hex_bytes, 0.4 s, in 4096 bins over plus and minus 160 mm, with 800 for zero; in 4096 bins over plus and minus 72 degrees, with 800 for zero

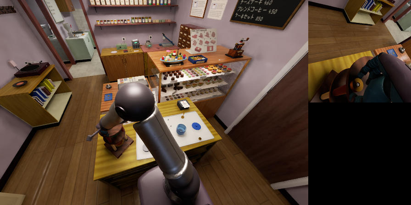R -340 655 363, 1 100 0, -82 1 57, 20, tips 15 22 124, 15 71 125, 6 43 74, -10 40 66, -21 39 60. Base. Camera 978, 0 70 72, 100 0 0

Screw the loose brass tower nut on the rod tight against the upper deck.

80D7F88078007FF581D6A8088288008027CE801800800800800800800800800800800800800
